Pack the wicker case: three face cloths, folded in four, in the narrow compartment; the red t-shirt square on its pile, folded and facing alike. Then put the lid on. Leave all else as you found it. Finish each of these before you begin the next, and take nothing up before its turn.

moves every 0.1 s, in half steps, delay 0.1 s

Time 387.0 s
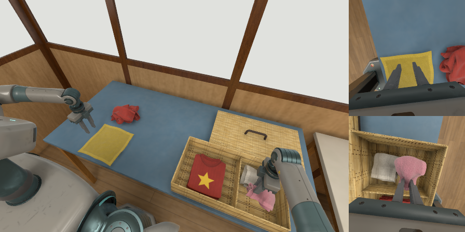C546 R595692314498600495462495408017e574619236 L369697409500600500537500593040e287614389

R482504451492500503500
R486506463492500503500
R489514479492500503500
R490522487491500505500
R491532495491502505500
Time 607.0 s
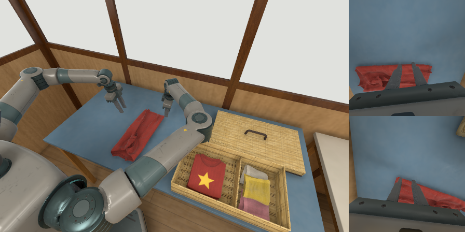C546 R488692441487598515473511404037e524618349 L413689448516599503525493597034e319616427

L498498507
hold
hold
hold
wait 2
L503500488499500498505
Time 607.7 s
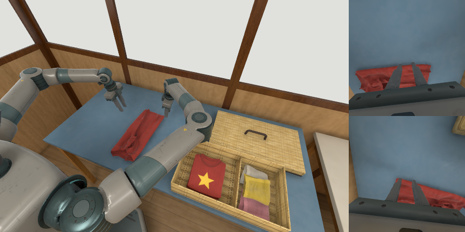C546 R488692440488598515470510405037e523618349 L412690450516599503529493595034e319616427

L505502474499502498509
L509506450498504497500
L512508430495504496503
L516512407494506495500e500510500
L520516394491506495504
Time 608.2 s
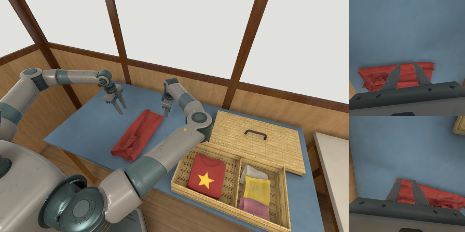C546 R488692440488598515470510405037e523618349 L414691441518598500530494595046e318618427

L522520385490508493500
R500498497 L523522382490508493504
L523522386491508492500
L522524395492508493503
L523524412494506495500e520522503
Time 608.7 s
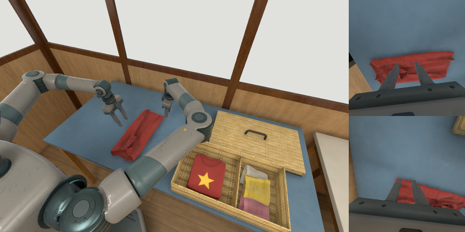C546 R488692440488598515470510405037e523618349 L419695418523597494535498594057e319623427

L521524429
L517526449
L515530463
L514536472
L513538477
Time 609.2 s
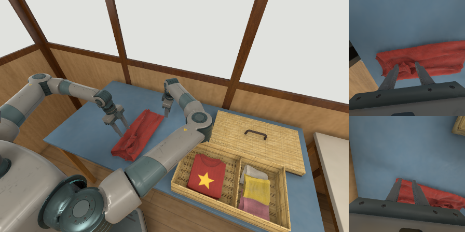C546 R488692440488598515470510405037e523617349 L423702405524597491537500593057e325627427

L513540480
L511540481499500498500
L509540483
L507534487
L504526489
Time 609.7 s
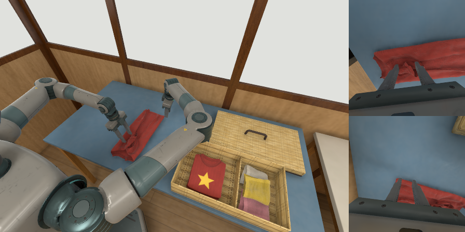C546 R488692440488598515470510405037e523617349 L426709402524597490537500593057e327632427

L504518492
hold
hold
hold
hold
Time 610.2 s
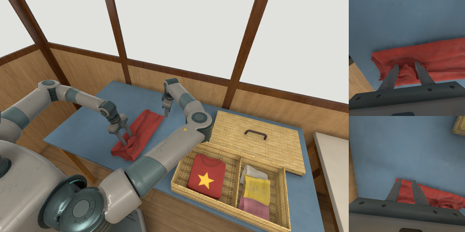C546 R488692440488598515470510405037e523617349 L426714401524596490537500593057e329635427

L500498497500500500490
hold
hold
hold
L499498498500500500490
L500498500500500500490
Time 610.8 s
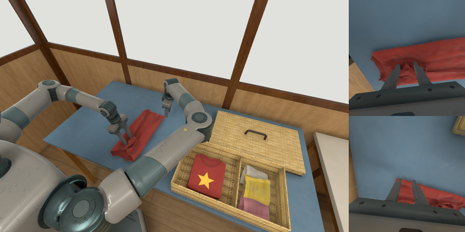C546 R488692440488598515470510405037e524617349 L427714400524596490537500593038e329635427

L502498499500500500490
L504498499500500500490
L503498498500500500490
L502500499500500500490
L502500499
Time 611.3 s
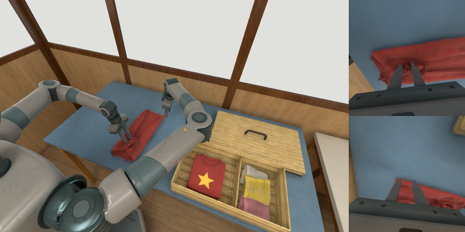C546 R488692440488598515470510405037e523617349 L427714400524597490537500593017e330635427

L500500500500500500492
L502498499
hold
L499498498502500499503
L499498498502500499495
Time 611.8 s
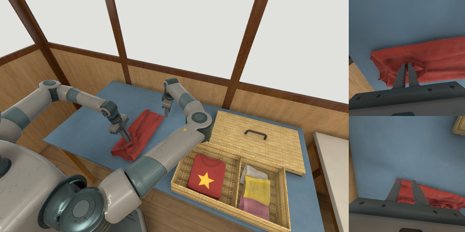C546 R488692440488598515470510405037e523617349 L428714400524597490537501593009e330635427

L499498498500500500494
L499498498500500500495
hold
hold
hold
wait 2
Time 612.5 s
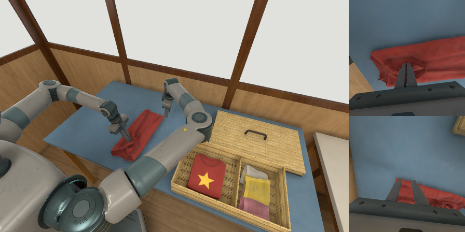C546 R488692440488598515470510405037e523617349 L428714401524596490537500593003e330635427

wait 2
L500494497501500502500
L502488496502500506500
L504480495505500509500
L506474495505500514500
L510470493507500515500
L510470490506500518500e562458502
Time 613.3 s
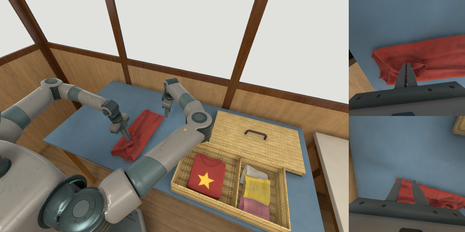C546 R488692440488598515470510405037e523617349 L429710400518598493537500593003e336631427

L511474489509500518500e566462500
L511480489510500520500
L513488490509500521500
L514496489509500521500
L518502484509500521500
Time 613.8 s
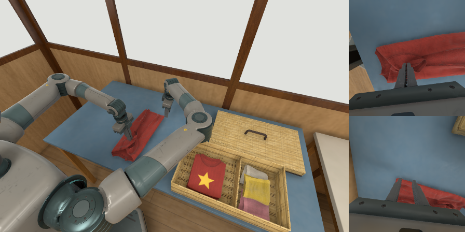C546 R488692440488598515470511405037e523617349 L432707398503600498537500593003e351624427

L521504481510500523500
L523508480511500524500
L523508480511500524500
L521508481510500523500
L518506484509500521500
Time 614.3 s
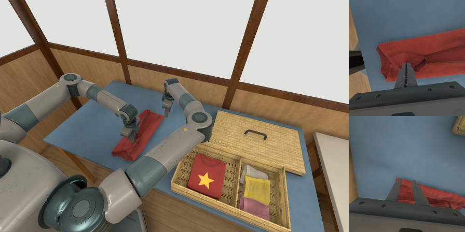C546 R488692440488598515470510405037e523617349 L436708395488599505538500593003e366622423

L513506487507500515500
L508502491506500511500
L505500494
hold
hold
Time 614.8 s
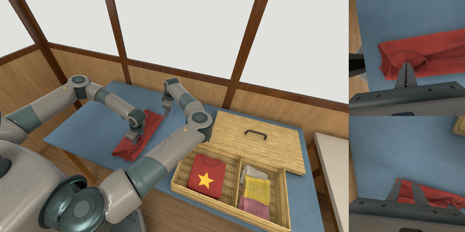C546 R488692440488598515470510405037e523617349 L439709393478597509537500593003e378622419

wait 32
L494498499
L493496500501500502500
L488492504501500504500
L485488504502500506500
L484486505502500506500
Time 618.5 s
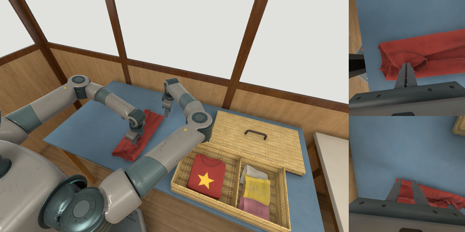C546 R488692440488598515470510405037e523617349 L438709393477597509537500593003e378622419

L481486505502500506500
L479488506502500506500
L481492505503500508500
L484496505503500508500
L485502504505500509500
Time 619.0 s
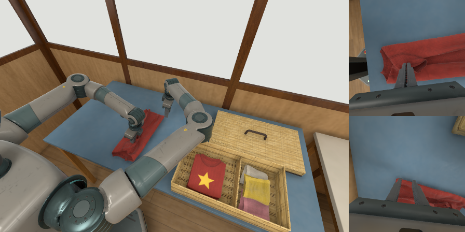C546 R488692440488598515470510405037e523617349 L434707394472595511538500593003e378620419

L485506504505500509500
L485510504503500508500
L488510504503500508500
L490508503e508498497
Le509498495
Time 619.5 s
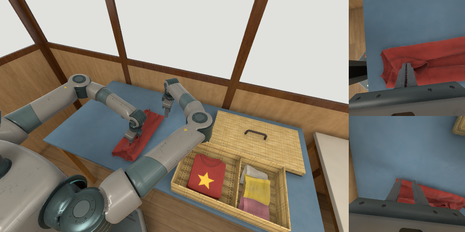C546 R488692440488598515470510405037e523617349 L432708395467593513538500593003e380621418

hold
hold
hold
hold
hold
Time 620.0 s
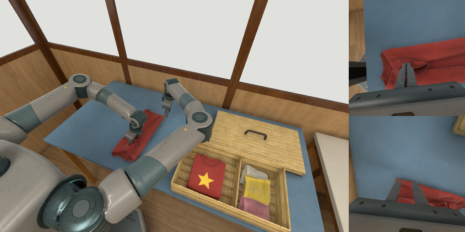C546 R488692440488598515470510405037e523617349 L432709395465593514538500593003e381620417

L493494500
L487490503500500497500
L479484506499500496500
L473478508
L469472512498500494500
L464468512498500494500
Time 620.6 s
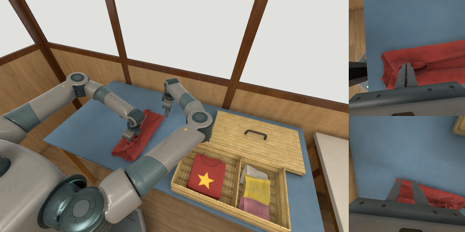C546 R488692440488598515470510405037e523617349 L429706397467594514538500593003e375618420

L464468512498500494500
L466472511496500495500
L472478509
L480482507498500497500
L488488504
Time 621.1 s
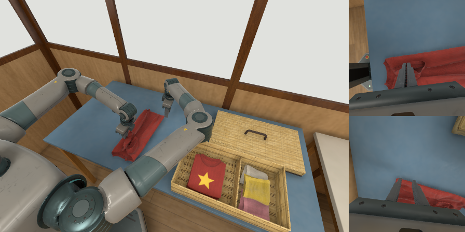C546 R488692440488598515470511405037e524617349 L422701399471595512538500593003e366614423

hold
L500500497501500502500
L505504496502500503500
L510508493503500508500
L515510491505500509500
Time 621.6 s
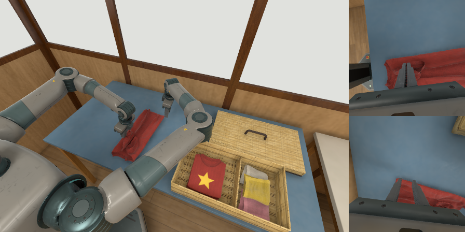C546 R488692440488598515470510405037e523617349 L422700399470595512538500593003e367614423

L520514490506500511500
L523516490507500512500
L521516489507500512500
L519518488507500512500
L515518491505500514500
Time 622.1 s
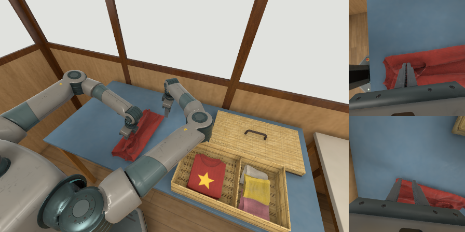C546 R488692440488598515470510405037e523617349 L426703398463592515538500593003e376616419

L514520492505500514500
L512522493505500514500
L511524494506500511500
L509522495505500509500
L505516496503500508500
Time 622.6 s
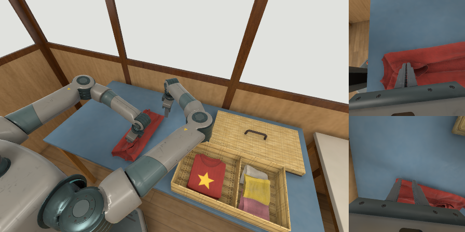C546 R488692440488598515470510405037e523617349 L430709396453586519537500593003e388621414

hold
L500502497
hold
hold
hold
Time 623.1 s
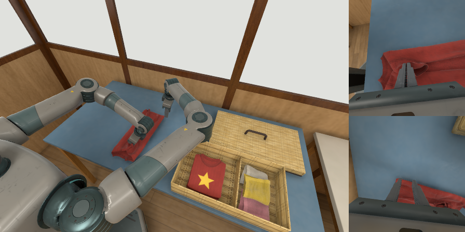C546 R488692440488598515470511405037e523617349 L431710396451585520538500593003e390622412

L497498500500500500510
L499500498500500500507
hold
L499500498500500500497
L497498500502500499495
L497498500502500499505
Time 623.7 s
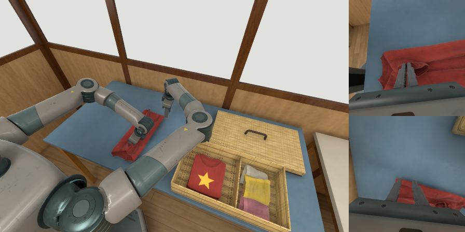C546 R488692440488598515470510405037e523617349 L431711396451585520537500593005e390623412

hold
L497498500500500500500
L499498498500500500510
L500500497
L502500496500500500510
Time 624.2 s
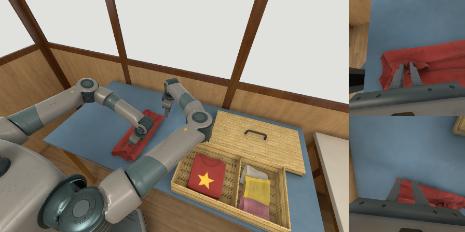C546 R488692440488598515470510405037e523617349 L431711396451585520538500593020e390623412

L502500496
L505498496
L510494493
L518488491500500500504
L524480489e522486486
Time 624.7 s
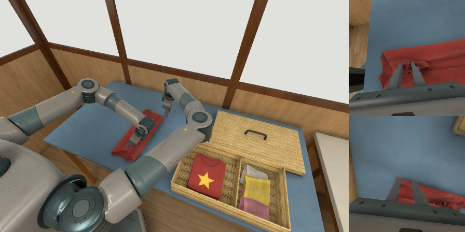C546 R488692440488598515470510405037e523617349 L432710395451585520537500593034e392623411

L526476488
L521474489
L512474493498500497500
L501472502497500492500
L487470513495500486500
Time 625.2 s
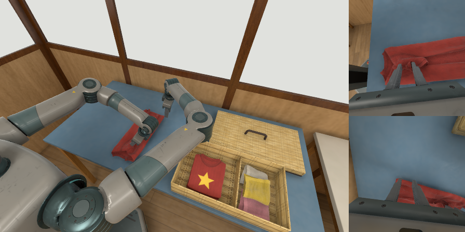C546 R488692440488598515470511405037e523617350 L437706393451585519537500593034e395619409

L477470520493500478500
L469468529488500469500
L463466534485500464500
L461466538482500461500
L459466539483500458500
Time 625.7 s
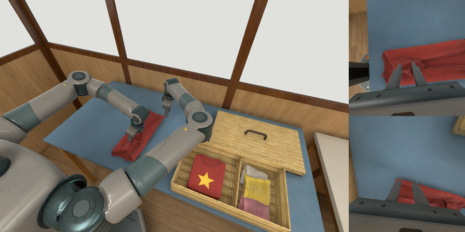C546 R488692440488598515470511405037e523617350 L432699398469594513538500593034e373614421

L461470538484500459500
L464474535486500463500
L469478529487500470500
L477484520490500477500
L485490514493500485500
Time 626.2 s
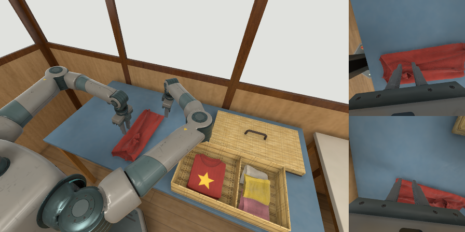C546 R488692440488598515470511405037e524617349 L425694406496600502538500593034e345615427

hold
hold
L499498498
hold
hold
L504502495499500498500
